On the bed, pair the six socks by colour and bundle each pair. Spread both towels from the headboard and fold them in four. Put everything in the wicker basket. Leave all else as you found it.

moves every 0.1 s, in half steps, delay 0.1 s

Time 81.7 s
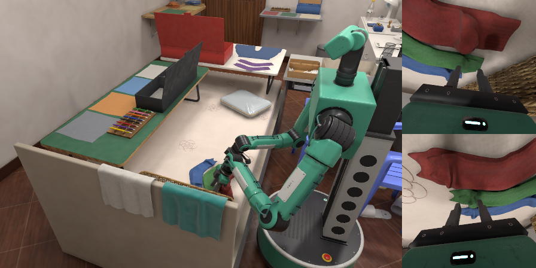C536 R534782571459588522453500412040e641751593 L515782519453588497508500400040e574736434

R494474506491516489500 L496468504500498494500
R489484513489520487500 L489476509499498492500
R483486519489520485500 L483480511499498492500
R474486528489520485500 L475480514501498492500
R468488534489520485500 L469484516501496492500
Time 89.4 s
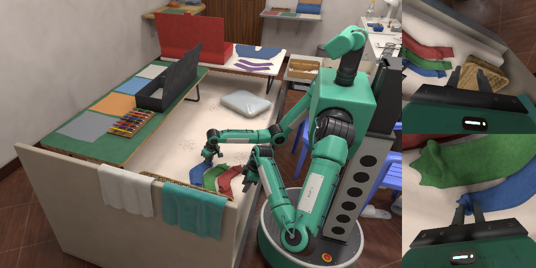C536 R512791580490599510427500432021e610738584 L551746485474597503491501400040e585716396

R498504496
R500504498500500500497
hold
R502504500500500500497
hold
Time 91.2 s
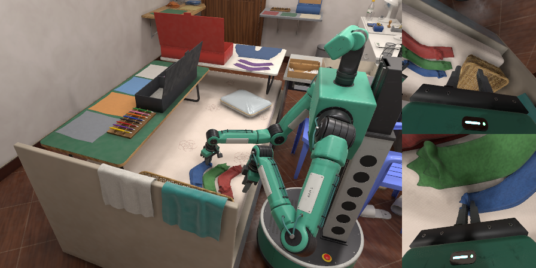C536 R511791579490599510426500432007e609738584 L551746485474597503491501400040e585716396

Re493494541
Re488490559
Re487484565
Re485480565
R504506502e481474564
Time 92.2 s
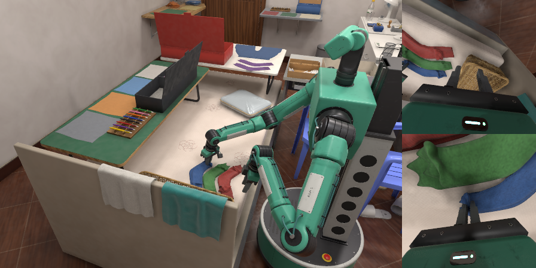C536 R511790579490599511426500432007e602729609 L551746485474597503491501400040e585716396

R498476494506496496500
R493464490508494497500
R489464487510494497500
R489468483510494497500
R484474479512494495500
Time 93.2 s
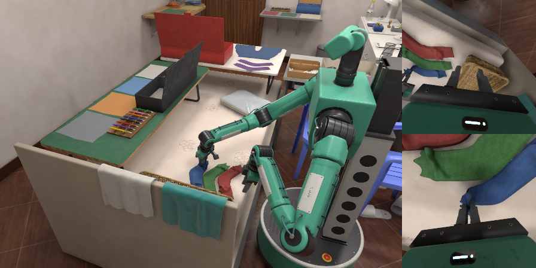C536 R504779570495596528435518427007e590719600 L551746485474597503491501400040e585716396

R478502472518490497500
R478508472518492497500
R480516475516492497500
R484518479516492497500
R491520487512494497500
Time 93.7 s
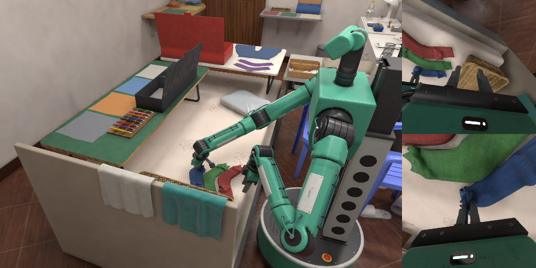C536 R498782563496591541441531425007e582712583 L551746485474597503491501400040e585716396

R495516492508496497500
R498508498504498500500
hold
hold
hold
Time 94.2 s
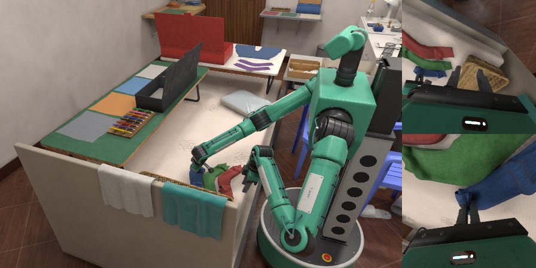C536 R497785561496589546444536426007e580707573 L551746485474597503491501400040e585716396

hold
hold
R504498502
R506498502
hold
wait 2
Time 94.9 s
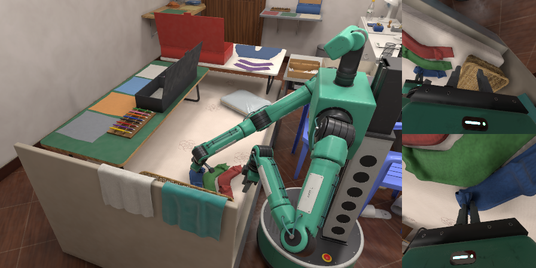C536 R497785561496589546444536426007e580708574 L551746485474597503491501400040e585716396

hold
R500496498500500500528
R498496494
hold
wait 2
R502498502
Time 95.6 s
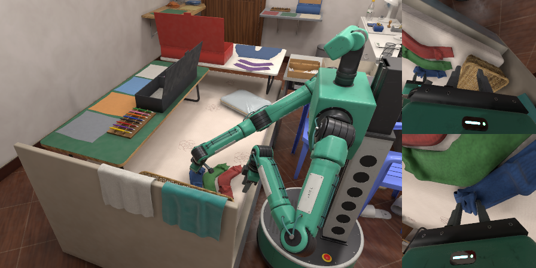C536 R497785560496589546444536426035e579707572 L551746485474597503491501400040e585716396

hold
hold
R499482492
R497464482e490482497
R494446474e484472501
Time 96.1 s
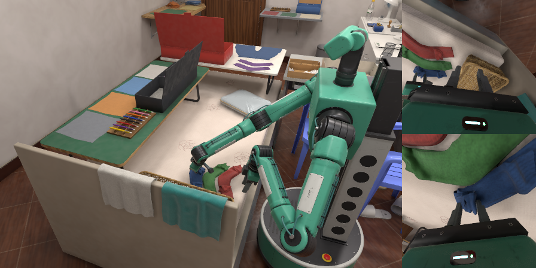C536 R496783559496589546444536426035e579706571 L551746485474597503491501400040e585716396

R492440475
R497452482498500502500
R501472490494502502500
R510490499490506503500
R516496501486508503500
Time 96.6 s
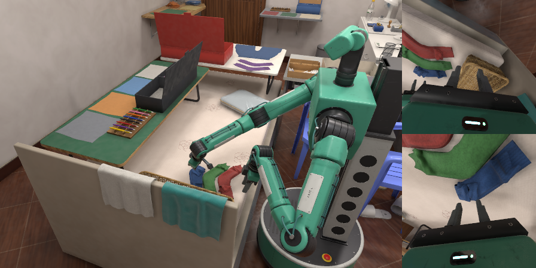C536 R495772554495590544442534425035e577703574 L551746485474597503491501400040e585716396

R527500506484508505500
R535500510484508505500
R545500513484508503500
R551498516484508503500
R560500522484508505500
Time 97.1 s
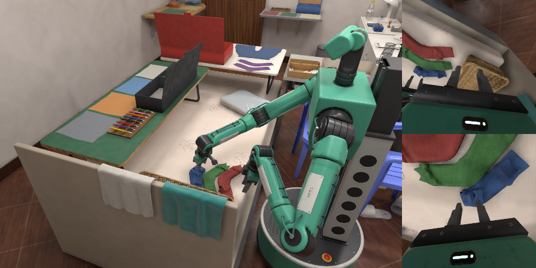C536 R503772556495595532436521426035e582712589 L551746485474597503491501400040e585716396

R568502527484508505500
R577502533484508503500e560544578
R583502536484508503500e568542579
R589504544484508503500e578542581
R594504547484508503500e586540578
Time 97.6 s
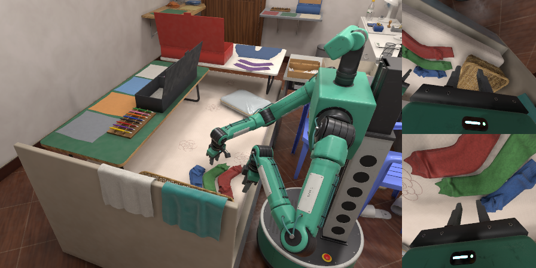C536 R521773564492598519430508429035e597724609 L551746485474597503491501400040e585716396

R581502544486508503500e577528567
R563502536490506503500
R534502520
R513502507
hold
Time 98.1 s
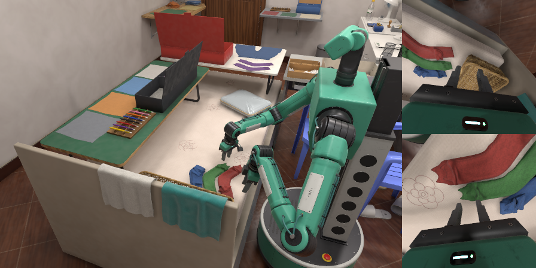C536 R537773573489599511427499432035e615731624 L551746485474597503491501400040e585716396

hold
R502498500
hold
R502504500500500500525
R500514500
R498526498
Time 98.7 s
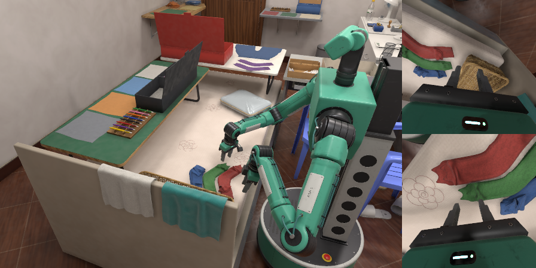C536 R537774573490599511427500432057e615731624 L551746485474597503491501400040e585716396

R496538498
R496546498498500498500
R496548498
R496540498
R498532498
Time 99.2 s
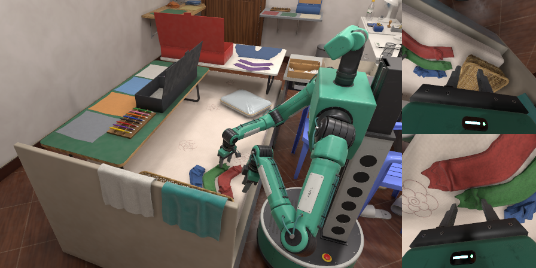C536 R535785572491599510427501432060e615733621 L551746485474597503491501400040e585716396

R500520498
hold
hold
R500498502
hold
hold
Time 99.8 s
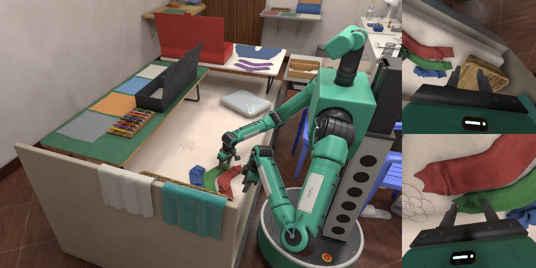C536 R535789572491599510427500432060e616734620 L551746485474597503491501400040e585716396

R502500500
R502504500
hold
R502504502
R502504502
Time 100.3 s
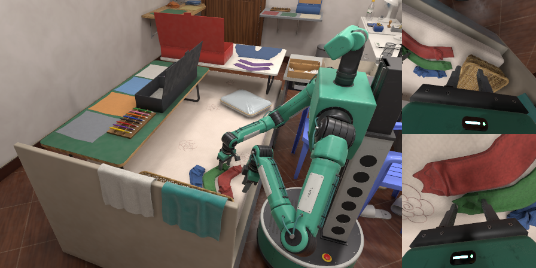C536 R535790572491599510427500432060e616734620 L551746485474597503491501400040e585716396

R502506502
hold
hold
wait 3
R500502500502500500497
hold
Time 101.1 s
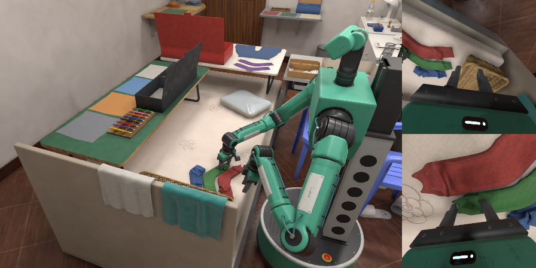C536 R535790572491599509427500432060e616734620 L551746485474597503491501400040e585716396

R500504498500500498497
R500502498
R500502498500500500497
R498504498502500500500
R498504498502500500497
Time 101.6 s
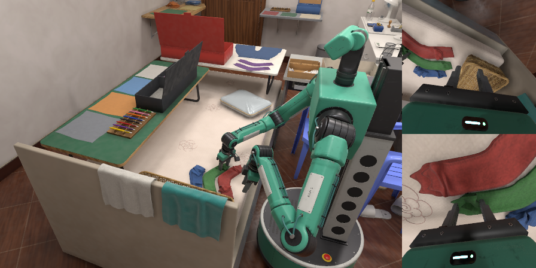C536 R534790571490599509427499432051e616734619 L551746485474597503491501400040e585716396

hold
R500502498500500500497
R498504498
R498504498500500498497
R498502498
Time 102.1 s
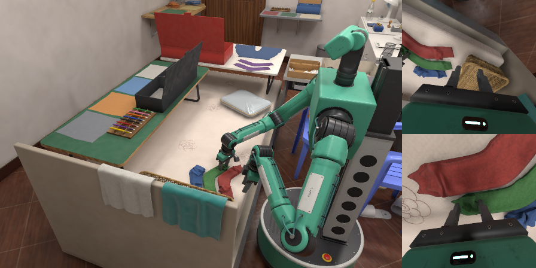C536 R533790571490599509427499432041e615734618 L551746485474597503491501400040e585716396

R498502498502500500497
R498504498
R498504498500500500497
R498502496
R498502498500500500497
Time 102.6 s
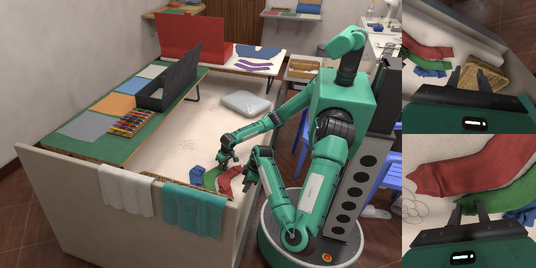C536 R533790570491599510427500432034e614734617 L551746485474597503491501400040e585716396

R498504498
R498502498500500500497
R498502496
R498502498502500500497
R498504498
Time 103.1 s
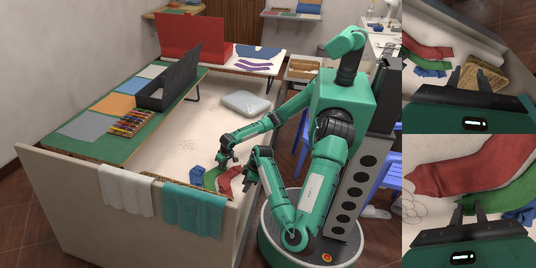C536 R532790569491599509427500432028e613734617 L551746485474597503491501400040e585716396

R498504498500500500497
R498502498
R498502498500500500497
R496502496
R498502498500500500497
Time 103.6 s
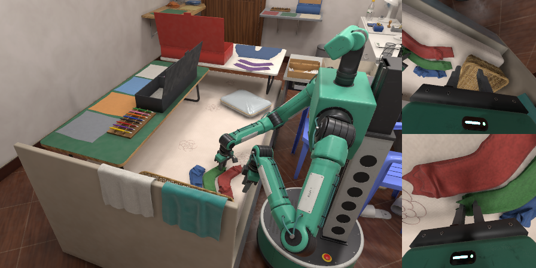C536 R531790568491599510427500432018e613734616 L551746485474597503491501400040e585716396

R498504498
R498502498500500500497
hold
R500504500500500500497
hold
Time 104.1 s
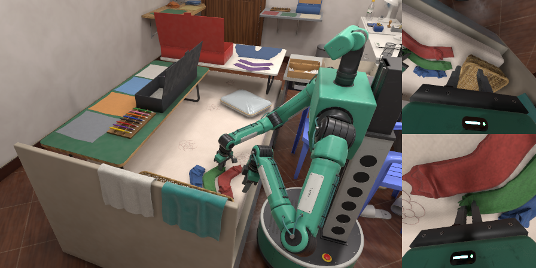C536 R530790568491599510427500432012e612734615 L551746485474597503491501400040e585716396

R502502502500500500497
hold
R502504502500500500497
hold
hold
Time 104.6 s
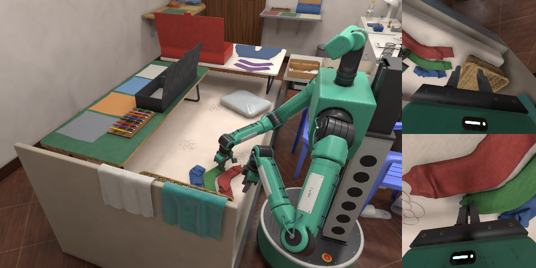C536 R530790568491599509427500432006e612734615 L551746485474597503491501400040e585716396

R500494500504500500500
R498484500506498498500
R494470494510496497504
R491462491512494495500
R489464485512494495500
R485470481512492495500
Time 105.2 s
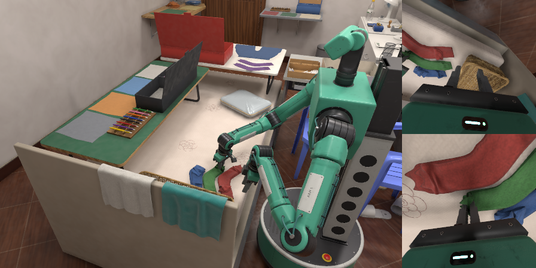C536 R529785567493599515428505430006e608732613 L551746485474597503491501400040e585716396

R482476477514492495500
R476478472514490495500
R476486470514490495500
R474490470514490495500
R476500468516490495500
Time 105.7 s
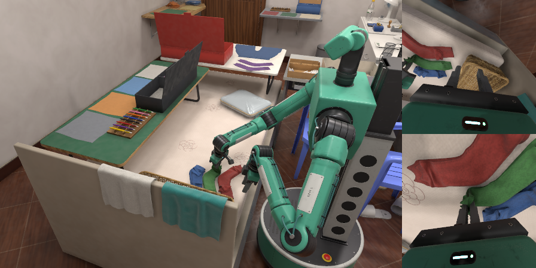C536 R523780560496596526434517426006e598727604 L551746485474597503491501400040e585716396

R476506468518490495500
R478514472520490495500
R482518479518490495500
R489520487514492495500
R493518492510496497500
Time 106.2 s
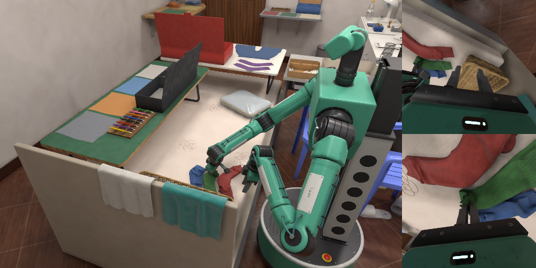C536 R518782552498591541442532425006e590721589 L551746485474597503491501400040e585716396

R498510496506498500500
hold
hold
R498498494500500500529
R491496487
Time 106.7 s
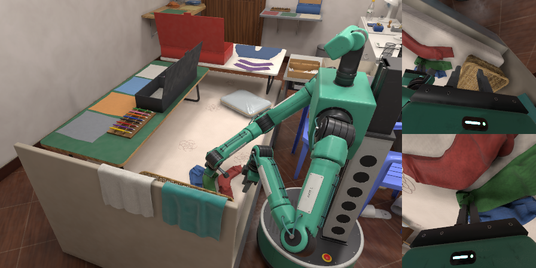C536 R516785551498589545445537425006e588720585 L551746485474597503491501400040e585716396

R489494483
R489492485
R489490485
R489488485
hold
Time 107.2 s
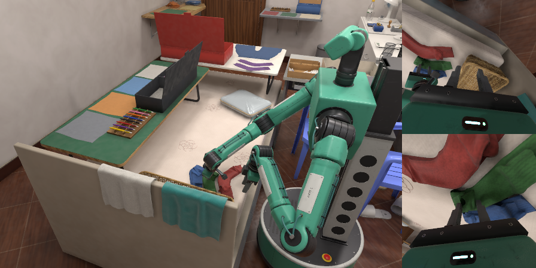C536 R514784547499589545445537425035e586717579 L551746485474597503491501400040e585716396

R500494498
hold
R502498500
hold
R502496500
R500480498e492490505
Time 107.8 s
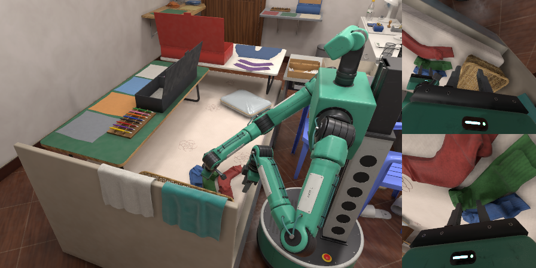C536 R513783546499589545445537425035e585716577 L551746485474597503491501400040e585716396

R498462496e489484509
R496448494
R500448496498502500500
R508466503492504503500
R519486511486508505500
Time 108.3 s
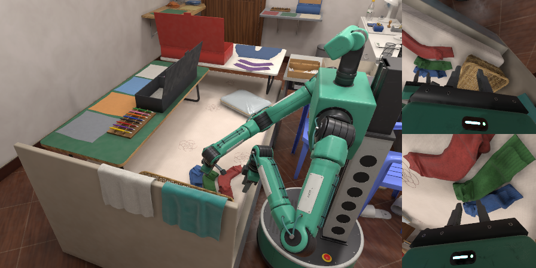C536 R512773545499590544444536425035e583713580 L551746485474597503491501400040e585716396

R533498518484510505500
R546500523484508505500
R558500532484508507500
R567502537482510507500
R575502541482510505500
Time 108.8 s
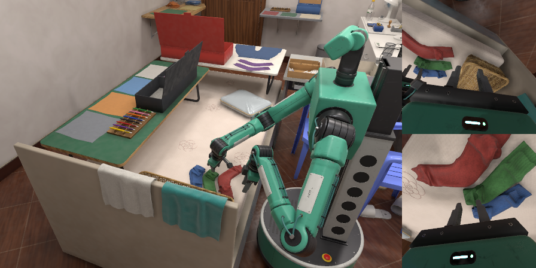C536 R522772551496595531437522426035e591722594 L551746485474597503491501400040e585716396

R579502542484510505500e570540575
R581502542484510505500e574534575
R581502542482510505500
R577502541482508505500
R571504537484508505500
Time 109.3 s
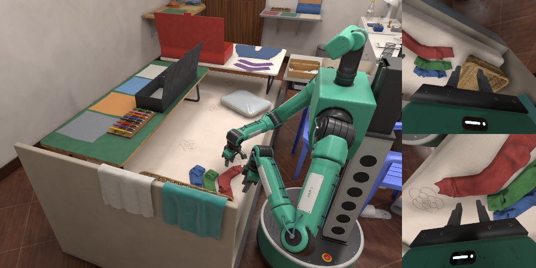C536 R540773560493598518430508429035e611733614 L551746485474597503491501400040e585716396

R564512531488506503500
R556520526494504500500
R543524519498502500500
R531522512
R517514507
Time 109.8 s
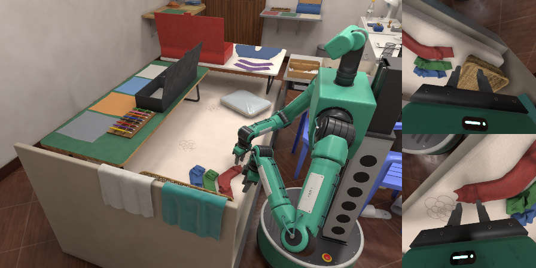C536 R556777568490599510427500432035e628737625 L551746485474597503491501400040e585716396

R506504504
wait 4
R500500500
R498500500
hold
hold
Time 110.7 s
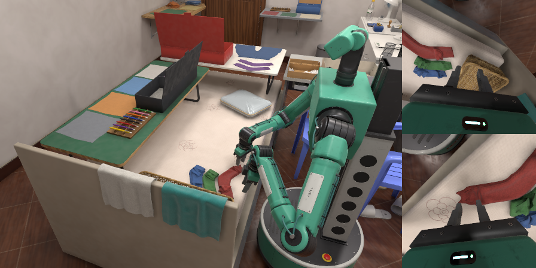C536 R557779569491599510427500432035e630738626 L551746485474597503491501400040e585716396

hold
R502504500500500500525
R500512500
R498522498
R498528498
R498530498
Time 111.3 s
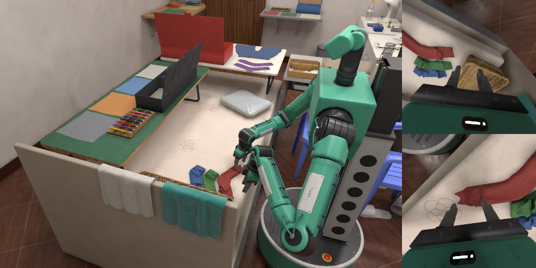C536 R557781569491599510427500432060e630738625 L551746485474597503491501400040e585716396

R498528500
R498522500e500500500
R500516500500502502500e498500502
R500508500
hold
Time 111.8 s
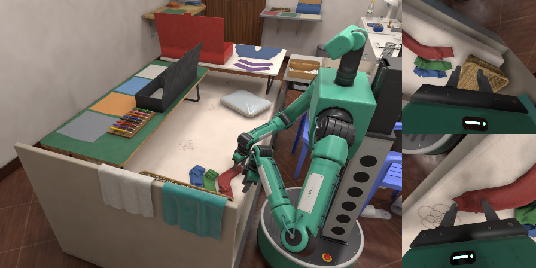C536 R556788569491599510427500432060e631739625 L551746485474597503491501400040e585716396

hold
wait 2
R500502502
R502504502
R502504500
R502504500
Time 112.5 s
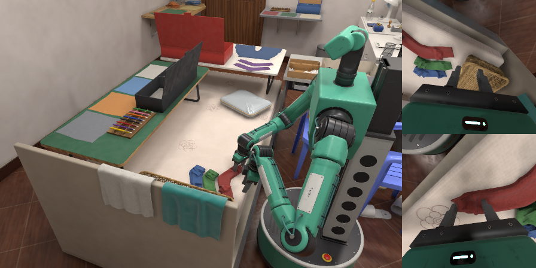C536 R556789569490599510426500433060e631739624 L551746485474597503491501400040e585716396

R500504500
R502504500
R502504500
hold
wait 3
R502502502500500498497
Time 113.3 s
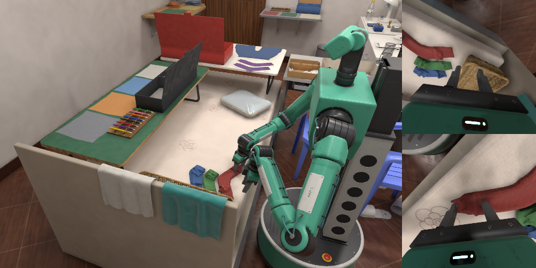C536 R556790568490599510426499433060e631739624 L551746485474597503491501400040e585716396

R500502500
R500504498500500500497
R500502498
R500502500502500500497
R498502498
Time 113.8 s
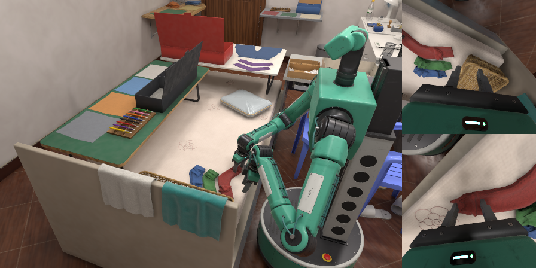C536 R556790568490599510426499433054e631739624 L551746485474597503491501400040e585716396

R498502498500500498497
R498504498
R498502498500500500497
R498502498
R498504498502500500497
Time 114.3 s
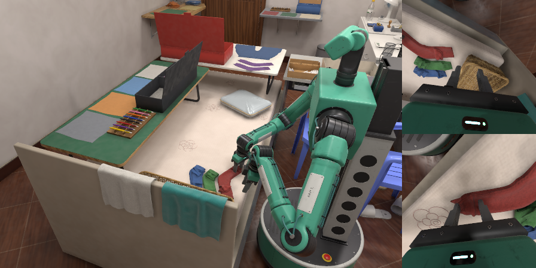C536 R555790567490599509426499433044e630739623 L551746485474597503491501400040e585716396

R498502498
R498502498500500500497
R498504496
R498504498500500500497
R498502498
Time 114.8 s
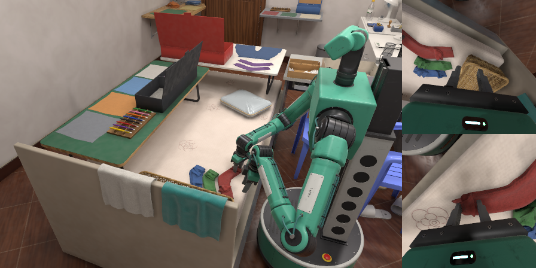C536 R554790566490599509426499433035e629740623 L551746485474597503491501400040e585716396

R498502498502500500497
R498504496
R498504498500500500497
R498502498
R500502498500500498497
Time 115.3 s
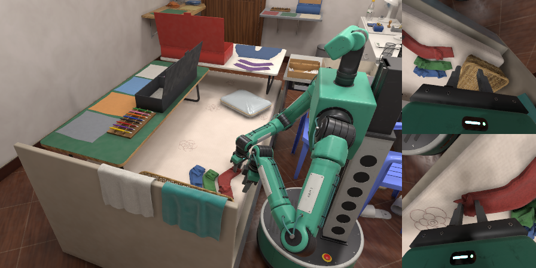C536 R553790566490599510426499432028e628740622 L551746485474597503491501400040e585716396

R498504496
R498504498500500500497
R498502498
R500502498500500500497
R498504496
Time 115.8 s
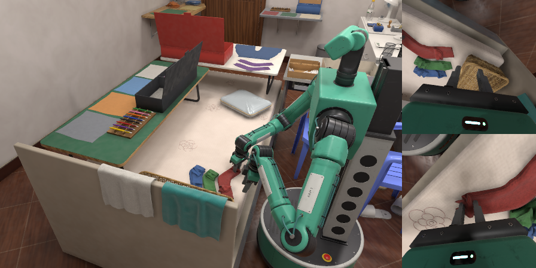C536 R552790565490599509426499432018e628740621 L551746485474597503491501400040e585716396

R498504498502500500497
R498504498
R500502498500500500497
hold
R500504500500500500497
